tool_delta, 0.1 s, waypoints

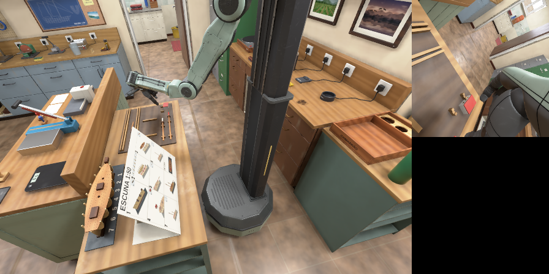R -388 660 1106, 41 91 10, -27 1 96, 46, tips 19 12 149, 20 101 150, 8 53 89, -14 48 80. Base. Camera 796, -5 68 73, 100 7 0

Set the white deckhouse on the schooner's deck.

R479567531506500517499t499500500i500500500m500500500r500500500 B500500499
